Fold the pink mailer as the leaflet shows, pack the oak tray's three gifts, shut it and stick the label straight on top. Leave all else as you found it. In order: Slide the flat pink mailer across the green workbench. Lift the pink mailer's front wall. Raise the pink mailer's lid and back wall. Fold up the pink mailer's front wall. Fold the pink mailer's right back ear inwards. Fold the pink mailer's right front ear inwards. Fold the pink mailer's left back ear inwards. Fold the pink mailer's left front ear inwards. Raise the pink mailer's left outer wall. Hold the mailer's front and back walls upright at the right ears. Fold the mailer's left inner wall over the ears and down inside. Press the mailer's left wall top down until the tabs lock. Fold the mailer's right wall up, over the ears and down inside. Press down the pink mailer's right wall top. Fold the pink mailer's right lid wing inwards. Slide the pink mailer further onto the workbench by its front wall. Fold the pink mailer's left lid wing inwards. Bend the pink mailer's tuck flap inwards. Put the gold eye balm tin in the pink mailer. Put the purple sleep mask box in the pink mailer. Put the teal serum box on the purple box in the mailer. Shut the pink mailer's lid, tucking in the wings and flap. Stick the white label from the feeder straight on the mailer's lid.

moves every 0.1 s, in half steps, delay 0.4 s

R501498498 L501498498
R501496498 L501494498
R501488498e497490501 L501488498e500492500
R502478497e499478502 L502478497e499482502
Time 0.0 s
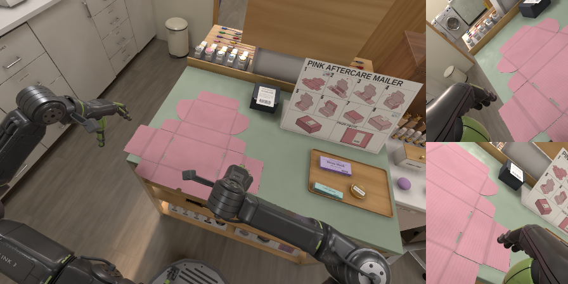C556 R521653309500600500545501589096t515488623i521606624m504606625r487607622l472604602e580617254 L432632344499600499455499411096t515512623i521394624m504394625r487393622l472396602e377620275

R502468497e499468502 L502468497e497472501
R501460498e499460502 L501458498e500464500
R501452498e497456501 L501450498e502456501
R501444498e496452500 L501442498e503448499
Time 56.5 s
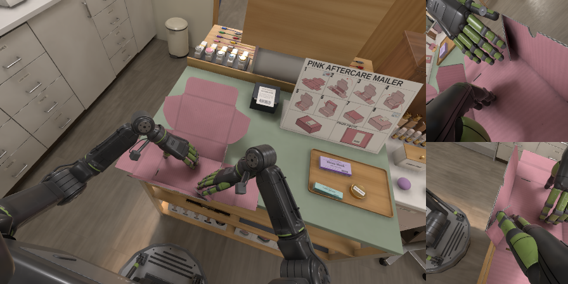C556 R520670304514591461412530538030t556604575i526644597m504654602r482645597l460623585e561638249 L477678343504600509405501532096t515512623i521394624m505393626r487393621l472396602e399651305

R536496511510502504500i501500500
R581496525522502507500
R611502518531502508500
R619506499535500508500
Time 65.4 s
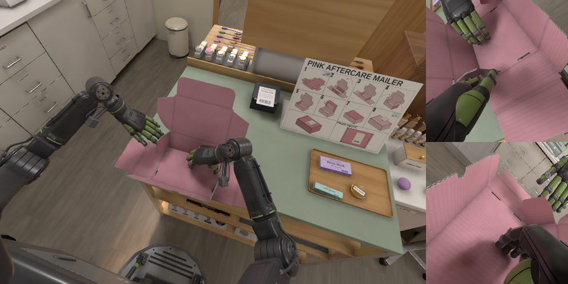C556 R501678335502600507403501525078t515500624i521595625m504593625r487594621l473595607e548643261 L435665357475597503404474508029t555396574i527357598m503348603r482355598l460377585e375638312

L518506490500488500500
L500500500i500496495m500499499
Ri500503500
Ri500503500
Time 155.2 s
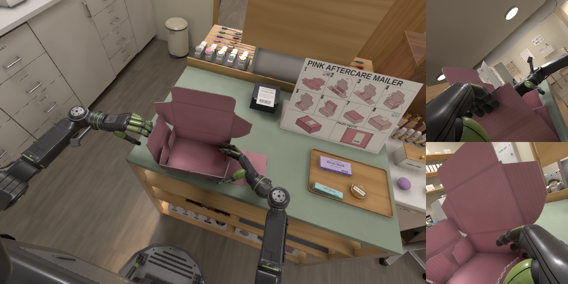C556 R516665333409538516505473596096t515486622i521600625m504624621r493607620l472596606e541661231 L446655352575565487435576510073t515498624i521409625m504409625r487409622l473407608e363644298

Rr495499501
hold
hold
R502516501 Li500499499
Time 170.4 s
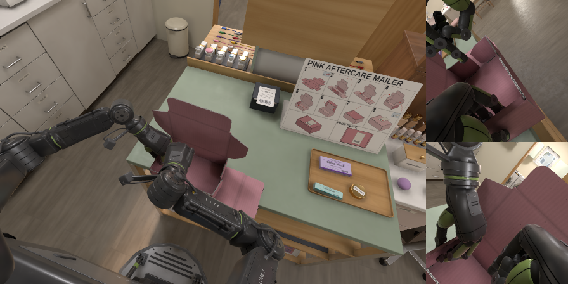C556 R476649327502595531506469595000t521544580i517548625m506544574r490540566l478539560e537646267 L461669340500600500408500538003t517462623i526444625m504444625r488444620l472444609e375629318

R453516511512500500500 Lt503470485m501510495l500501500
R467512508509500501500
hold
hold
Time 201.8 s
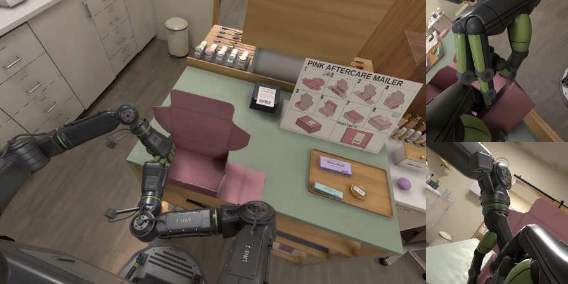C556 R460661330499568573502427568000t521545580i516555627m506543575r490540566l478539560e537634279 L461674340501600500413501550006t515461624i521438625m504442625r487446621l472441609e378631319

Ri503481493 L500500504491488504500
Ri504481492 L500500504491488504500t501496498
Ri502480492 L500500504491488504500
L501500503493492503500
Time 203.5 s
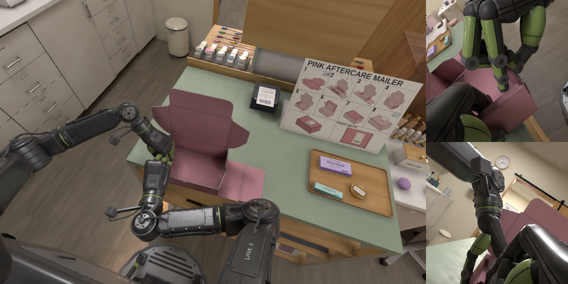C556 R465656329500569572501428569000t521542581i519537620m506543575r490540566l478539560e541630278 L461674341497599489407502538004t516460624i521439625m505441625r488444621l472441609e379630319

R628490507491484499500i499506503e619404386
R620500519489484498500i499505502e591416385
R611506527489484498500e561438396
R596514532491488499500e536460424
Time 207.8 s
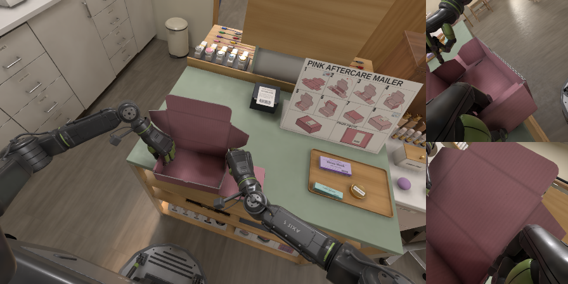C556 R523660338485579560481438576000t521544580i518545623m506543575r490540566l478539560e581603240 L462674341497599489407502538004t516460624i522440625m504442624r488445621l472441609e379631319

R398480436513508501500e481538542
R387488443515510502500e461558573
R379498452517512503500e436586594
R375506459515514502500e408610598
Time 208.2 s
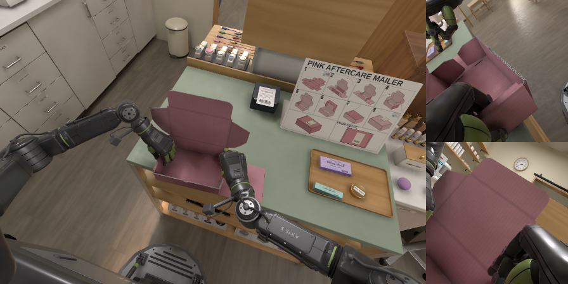C556 R512652330486575565484434573000t521544580i517546624m506543575r490540566l478539560e581603240 L462674341497599489407502538004t516460624i522440625m504442624r488445621l472441609e379631319

R378516465513516501500e385616588
R388522472513516501500e376608566
R406536481513512501500e388590538
R428548490509508501500e411568517
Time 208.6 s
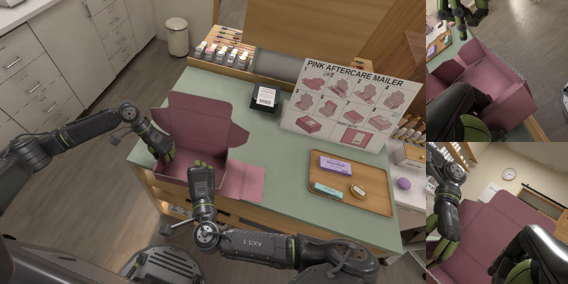C556 R486651319490567574491426566000t521544580i517546624m506543575r490540566l478539560e568620258 L462674341498599489407502538004t516460624i522440625m504442624r488445621l472441609e379631319

R455548500507506500500e440544505
R474538507e464524501
R490524515
R503512518
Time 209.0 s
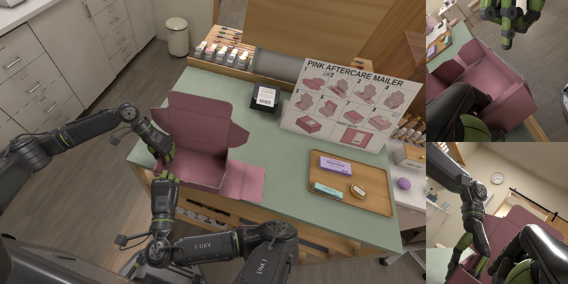C556 R466658316497560580498420560000t521544580i517546624m506543575r490540566l478539560e545640268 L462674341498599489407502538003t516459624i522440625m504442624r488445621l472441609e379631319

R505502518
R507500516
R504498509
R502498504
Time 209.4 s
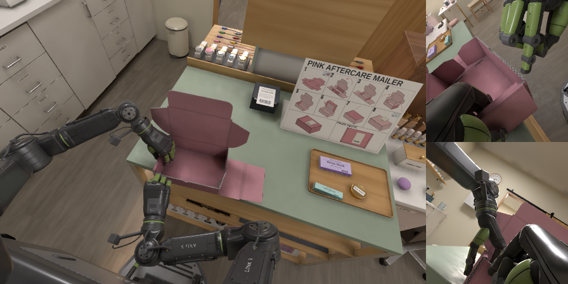C556 R463664319498559581498419559000t521544580i517546624m506543575r490540566l478539560e540643268 L462674341498599489407502538004t516459624i522440625m504442624r488445621l472441609e379631319

hold
hold
R499484494493502500500i499503501 Lt501474488i499513496m501508497l500501500
R495468492486502500500i499504501 Lt502473487i499514495m501509496
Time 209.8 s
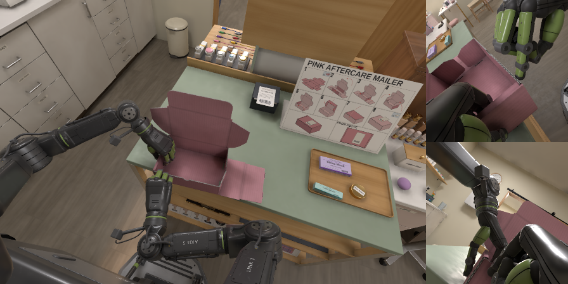C556 R463664321498559581498419559000t521544580i518545624m506543575r490540566l478539560e541642269 L462674341498599489407502538004t516459624i522440625m504442624r488445621l472441609e379631319

R493458500476504501500i499504501e493482522
R493458515465504499500
R495466530457506501500i500502501
R497476538452508501500
R498486544450508501500i500501500e478474536
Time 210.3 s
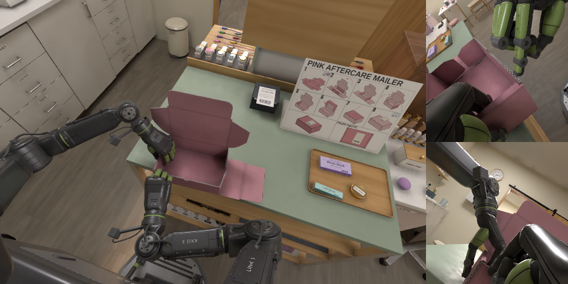C556 R463660320499565576499424565000t521544580i517547624m506543575r490540566l478539560e540640271 L462674341498599489407502538003t516459624i522440625m505442625r488445621l472442609e379631319

R500490545451506502500
R499494528468504501500
hold
hold
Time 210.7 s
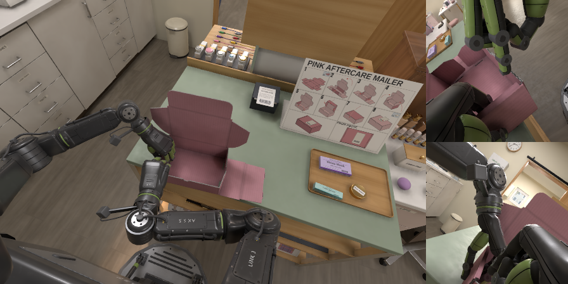C556 R462655326502586551504449586000t521544580i517548625m506543575r490540566l478539560e537635277 L462674341498599489407502538003t516459624i522440625m505442624r488445621l472442609e379631319

hold
hold
hold
R504500498
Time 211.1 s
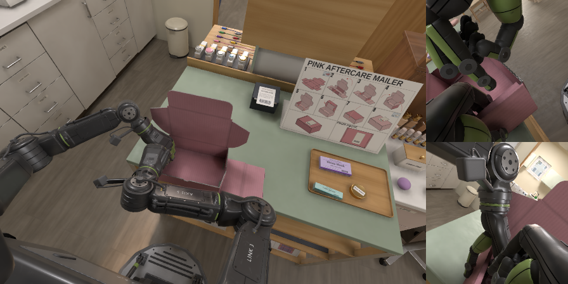C556 R462655331502594534506466594000t521544580i517548624m506543575r490540566l478539560e534633280 L462674341498599489407502538003t516459624i522440625m505442624r488445621l472442609e379631319

hold
hold
R501498498
hold
hold
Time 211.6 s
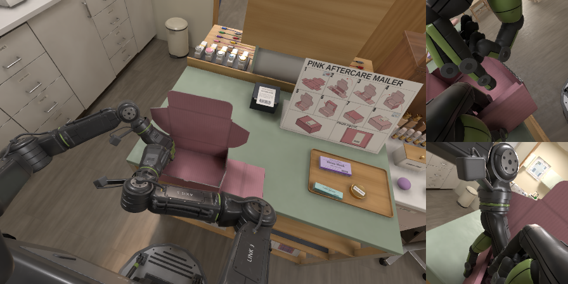C556 R462655331502594535506465594000t521544580i517548624m506543575r490540566l478539560e535633280 L462674341498599489407502538003t516459624i522440625m505442624r488445621l472442609e379631319

R499504497
R498510496
R496512495
R497512498
R499516497 L498508499t501473487l500501500
R502518497 L498510499
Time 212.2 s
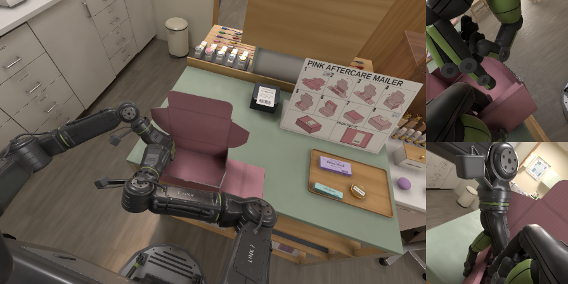C556 R462656330502594535506465594000t521544580i517548624m506543575r490540566l478539560e535634279 L462674341498599489407502538003t516459624i522440625m505442624r488445621l472442609e379631319

R504518498 L499512497
R503518499i499503501 L499514497
R503520499 L498514499
hold
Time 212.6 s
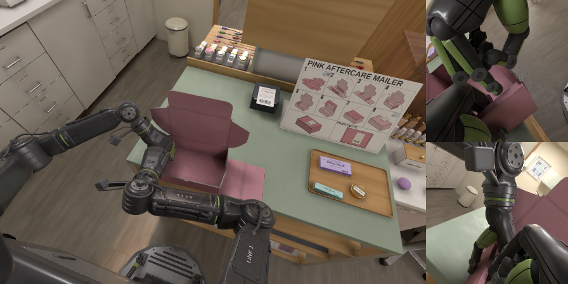C556 R462659330502594534506465594000t521544580i517548624m506543575r490540566l478539560e535636278 L462674341498599489407502538003t516459624i522440625m505442624r488445621l472443609e379631319

R503518499496500500500
hold
hold
R504524500 Lt501475488i498513495m500508496
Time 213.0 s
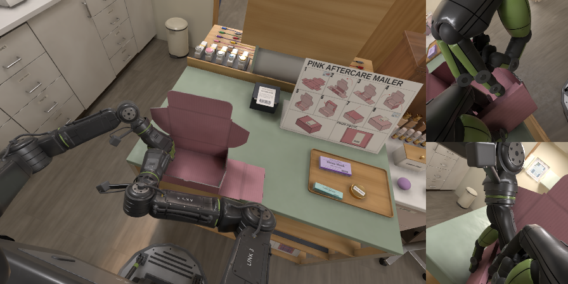C556 R462660330502593536506464593000t521544580i517548624m506543575r490540566l478539560e535636278 L461674341498599490407502538003t516459624i522440625m505442624r488445621l472443609e379631319

R504528500 Lt500478490i498511496m500507497r500503499
R504530500i500502501 Lt500481492i499510497
R504534500 L498514499t500482492i500509497m500506497
R506534502i500500499 Lt500483493
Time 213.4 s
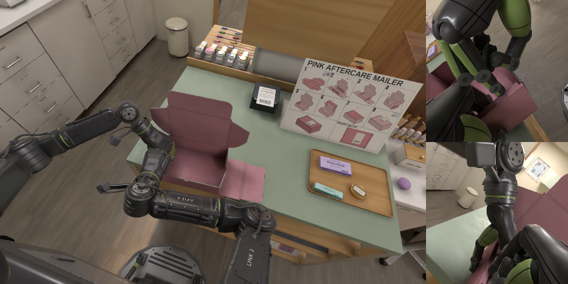C556 R462660330501593536506464593000t521544580i517548624m506543575r490540566l478539560e535636277 L461674341498599490407502538003t516459624i522440625m505442624r488445621l472443609e379631319

R506534502i500499499 Lt500484494i500508498m500506498
Ri500497499
Ri500498500 Lt500485495
Ri501497499
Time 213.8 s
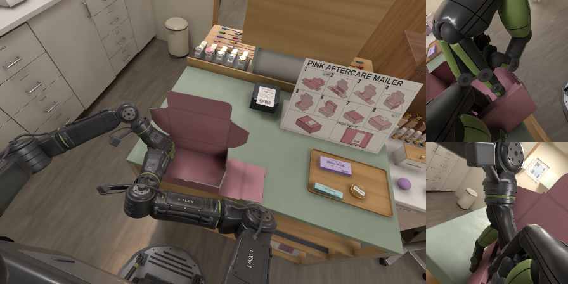C556 R462660330501593537506463593000t521544580i517548625m506543575r490540566l478539560e535637277 L461674341498599490407502538004t516459624i521439625m504442624r488444621l472443609e379631319

hold
Lt500487495i500506498m500505498
Ri500498499 L498510499t499490496i500505498m500504498r500502499
L498508499t499492497i500504499m501503499
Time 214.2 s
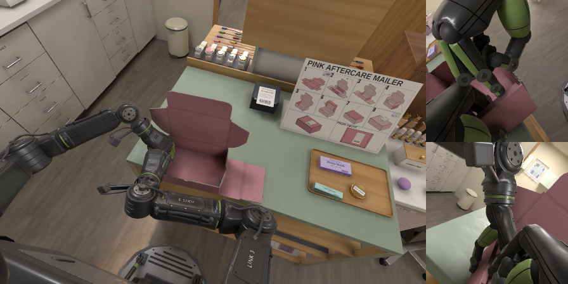C556 R462660330500593537507463593000t521544580i517547624m506543575r490540566l478539560e535637277 L461674340498599490407502538004t516460624i521439625m504442625r488444621l472443609e379631319

L498506499t499493498i500503499
Ri500498499 L498504499t499494498i500502499r500501500
Lm500502499
Ri501495498 Lt499495498
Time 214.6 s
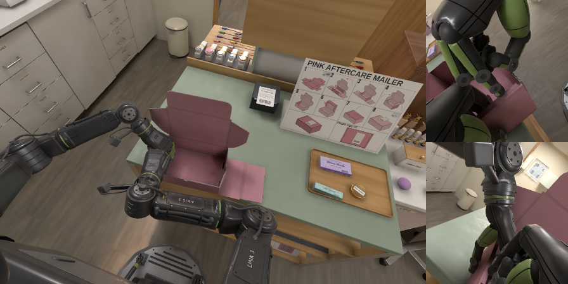C556 R462660330500593537507463593000t521544580i517547624m506543575r490540566l478539560e535637277 L462674340498599490407502538005t516460624i521439625m504442624r488445621l472443609e379631319

Ri500497499 Li500502500
Ri501496499
Ri501495498 Lt500497500i500502500m500502500
Ri501493497 L497502501t500499500i500501500m500501500r500501500
Ri501491496 L499500502t500501500i500499500m500499500r500499500l500499500
Ri502490496 Lt500503500i500497500m500497500r500496500l500496500
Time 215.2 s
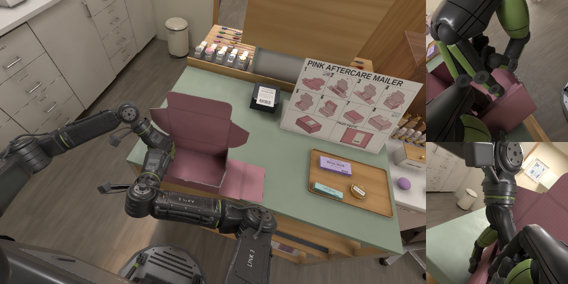C556 R462660330500593537507463593000t521544580i517546624m506543575r490540566l478539560e535637277 L461674340498599490407502538006t515461624i521439625m504442625r488444621l472443609e379631319

L500498500t500505500i500495500m500495500r500495500l500494500
R504532498i501495497
R506526499i500496498e500500500 Lt500506500i500499500r500495500l500494500
R504518498i499501500e501496503 Lt500505500i500502500r500496500
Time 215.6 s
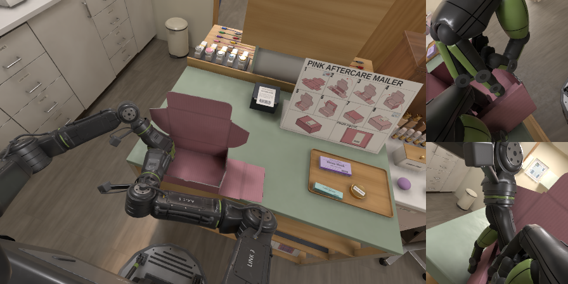C556 R462660330500593537507463593000t521544580i518543623m506543575r490540566l478539560e535637277 L461674340497599489407502538008t515462624i521438625m504440625r487443621l473443609e379631319

R504506498i500502501m500500499 Ll500497500
R503496499i498505502 Lr500498500
R501486498i499503500
R500474496i499501500
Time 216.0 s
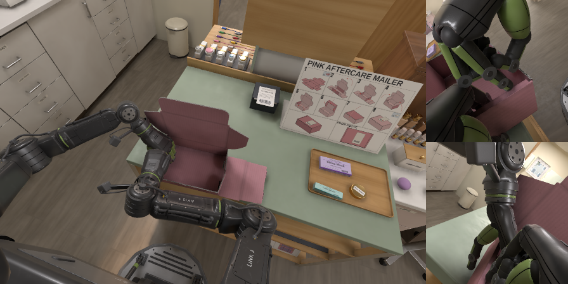C556 R462660330500594535506465593000t521543581i519535619m506543575r490540566l478539560e536636278 L461674340497599489407501538018t515468624i521434625m504436625r487437621l473435609e379631319

R499470494i499503502
R500480496i499503502 Lm500499500
R500492496 L499498497l500499500
Ri499504501
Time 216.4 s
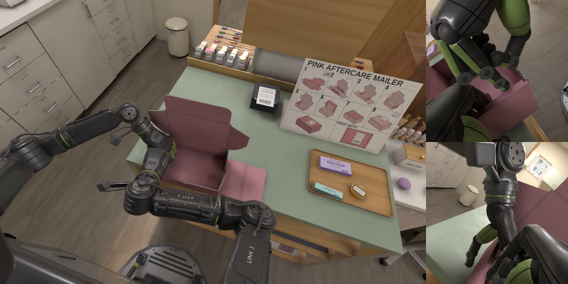C556 R462658330502594534506466594000t521544580i518542622m506543574r490540566l478539560e535635279 L461674341497599489407502538020t515470624i521436625m504436625r487435621l473433609e379631319

hold
Ri500502501
hold
L502498497
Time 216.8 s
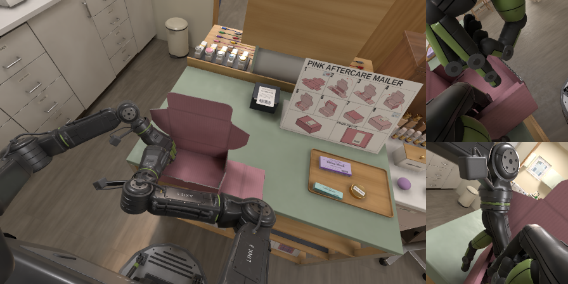C556 R462655330502594534506466594000t521544580i518546624m506543574r490540566l478539560e534634280 L461674341497599489407502538020t515470624i521436625m504435625r487435621l473433609e379631319

hold
R501498498
hold
hold
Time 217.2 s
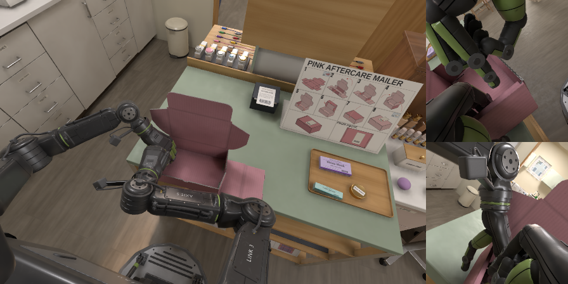C556 R462655330502594534506466594000t521544580i518548625m506543574r490540566l478539560e534634280 L461674341497599489407502538020t515470624i521436625m504435625r487435621l473433609e379631319

hold
Re492526483
Re479556463
Re470568453 L502500497
Re464566452
Re459562448
R503498499e453558447
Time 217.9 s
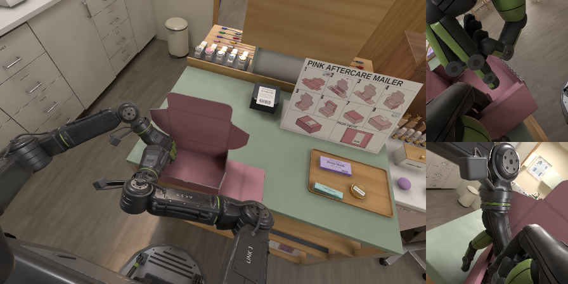C556 R462655330502594534506466594000t521544580i518548625m506543574r490540566l478539560e532640276 L461674341497599489407502538020t515470624i521436625m504435625r487435621l473433609e379631319

Re447554445
R504500498e444548443
Re439542443
Re434536444
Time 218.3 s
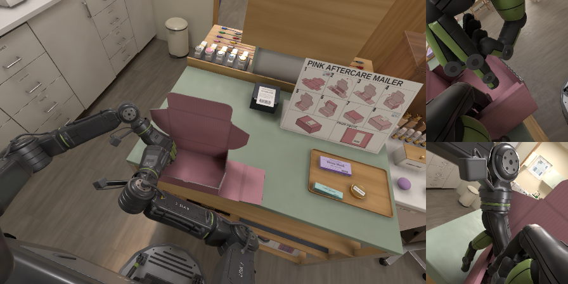C556 R461655330501594534506466594000t521544580i518548625m506543574r490540566l478539560e523653265 L461675341497599489407502538020t515470624i521436625m504435625r487435621l473433609e379631319

R502500497501502498500e436528448
Re459514467
hold
hold
